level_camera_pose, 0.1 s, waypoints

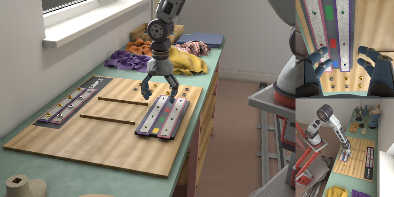R 46 516 1181, 0 100 0, -96 0 28, 75, tips 19 -50 147, 18 42 144, -18 42 145, -18 -42 144. Base. Camera 581, 0 41 91, 100 0 0
R511629545500600500404500528075t500500500i500500500m500500500r500500500 B500500500

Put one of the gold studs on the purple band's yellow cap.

R514629554500600500404500528047t500513489i500483486m500483486r500517487
